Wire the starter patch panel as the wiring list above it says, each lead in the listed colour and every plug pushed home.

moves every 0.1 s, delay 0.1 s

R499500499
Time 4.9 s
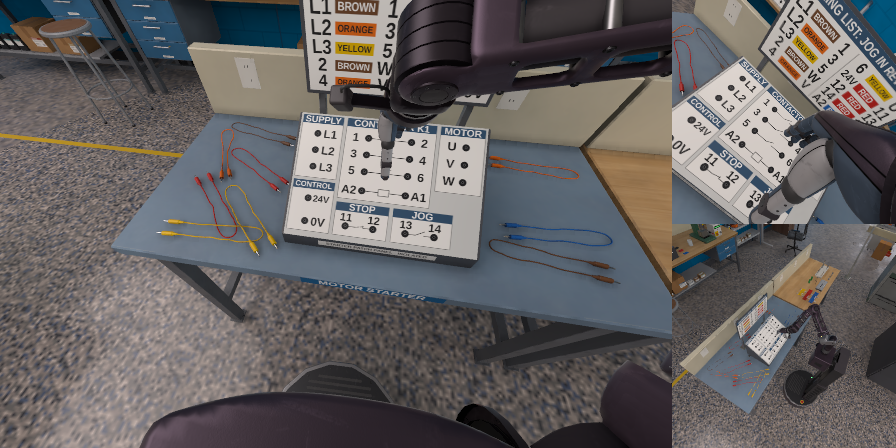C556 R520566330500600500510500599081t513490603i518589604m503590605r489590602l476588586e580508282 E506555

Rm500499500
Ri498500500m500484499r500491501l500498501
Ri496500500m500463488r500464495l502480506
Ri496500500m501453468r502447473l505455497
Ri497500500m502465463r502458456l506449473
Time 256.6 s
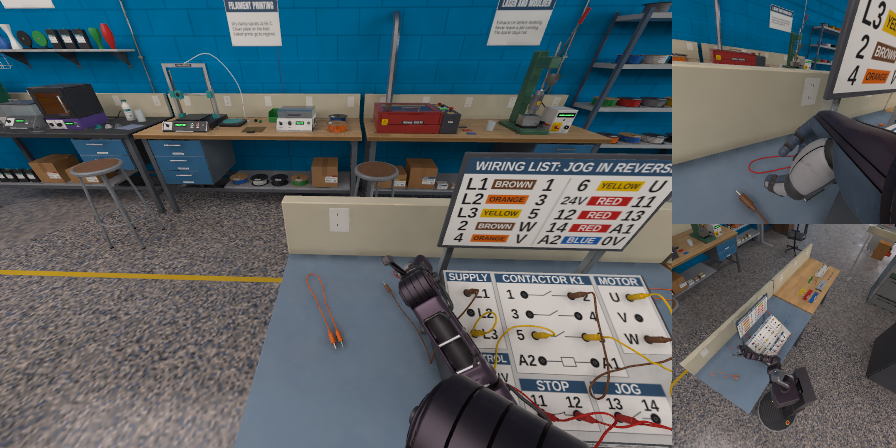C536 R546628372476579557578481560015t512520605i513558606m506537563r492534556l482533550e569622275 E457535

R488547521497513509500e464514514
R489546519497512509500e465511514
R491544516497511509500e468508513
R493538512498509507500e475505510
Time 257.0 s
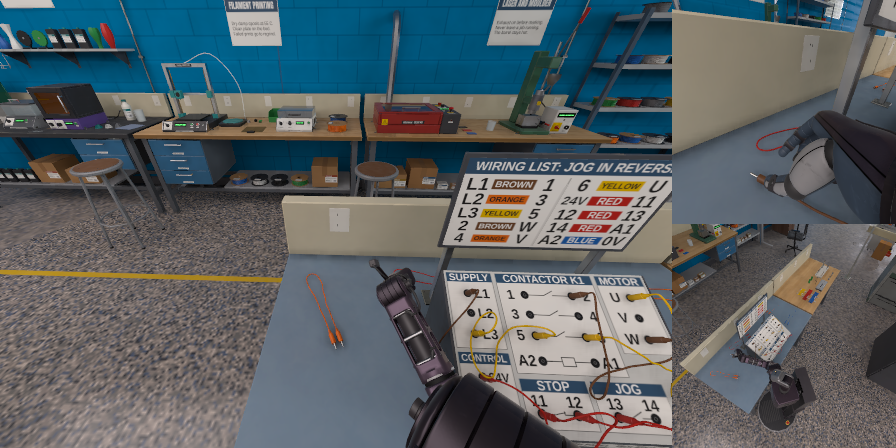C536 R542647381476578557589494545015t512520605i513558606m506537563r492534556l482533550e554628281 E457535

R496530507499506504500
R498517502499503502500
R499506500
hold
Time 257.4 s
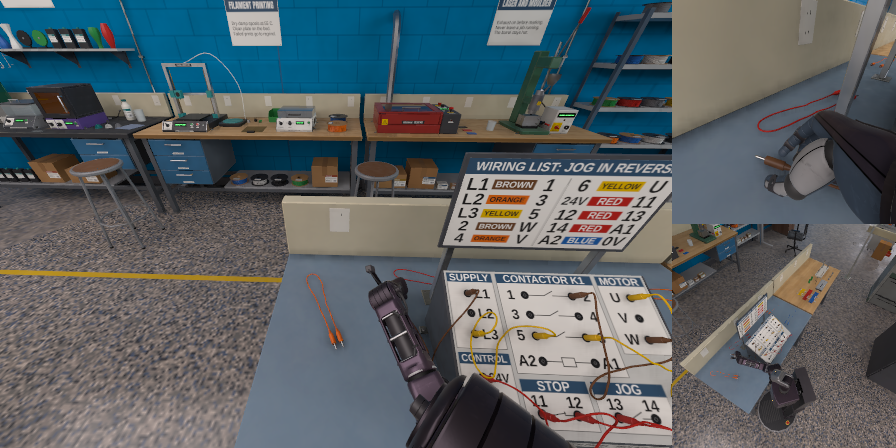C536 R540658384476578557592500539015t512520605i513558606m506537563r492534556l482533550e547629283 E457535

hold
hold
hold
R501499499
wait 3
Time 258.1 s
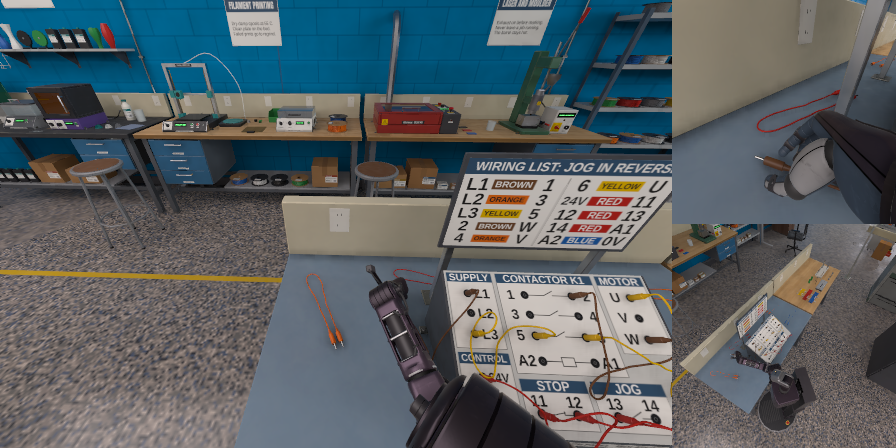C536 R541658384476578557592500539015t512520605i513558606m506537563r492534556l482533550e547629283 E457535

R505505505500502497500
R509511510500503495500t500501500i500499500
R509515511500503495500
R507515508500502497500
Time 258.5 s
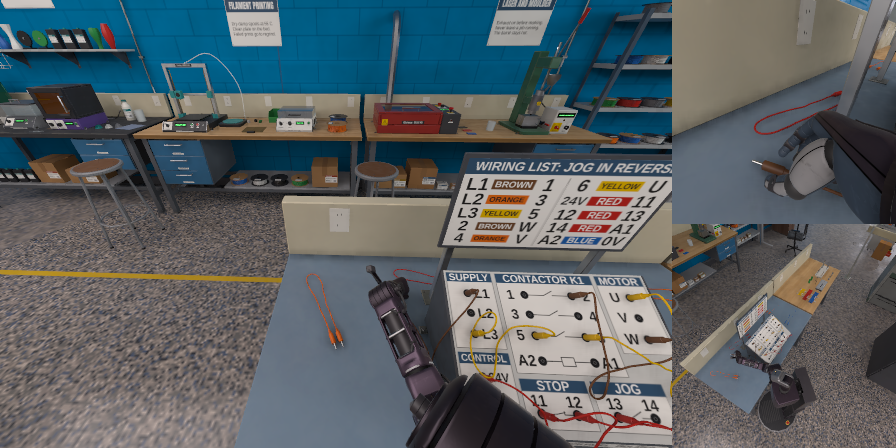C536 R543661387480579558593497536014t512521605i513558606m506537563r492534556l482533550e546629285 E457535

R503515503
R501514500500500499500
R499508499
hold
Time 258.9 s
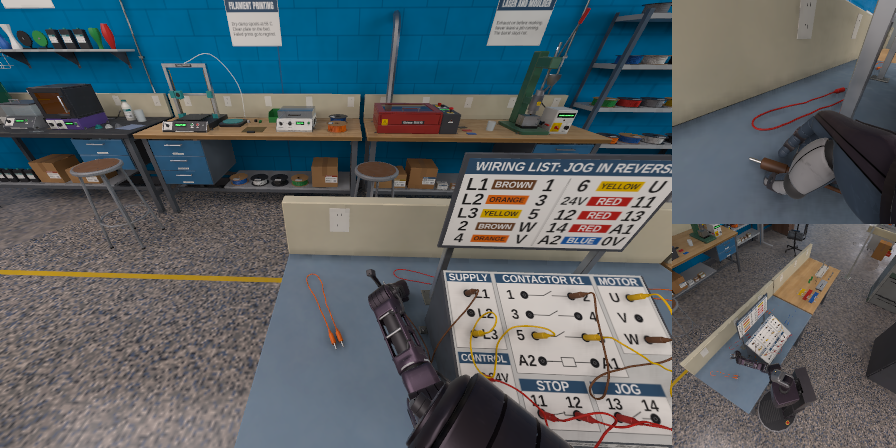C536 R545666388482579558593495535013t515522605i513557606m506537563r492534556l482533550e544628288 E457535

Rt496504500i500494500
hold
Rt497504500i501494500
R499505500t497506500i501493500
